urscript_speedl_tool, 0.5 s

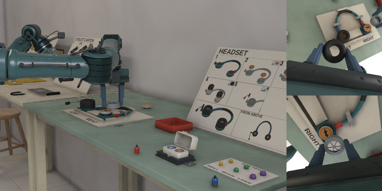R -107 280 1380, 1 100 0, 93 -1 37, 51. L -305 206 1559, 61 79 1, 2 0 -100, 58. Camera 349, 0 18 98, 100 -1 0

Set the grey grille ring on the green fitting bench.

speedl(in_tool([-0.086, 0.056, 0.012, 0.00, 0.00, 0.70]), a=5) # right
rq_move(149) # right
speedl(in_tool([0.000, 0.000, 0.000, 0.00, 0.00, 0.00]), a=5) # left
rq_move(141) # left
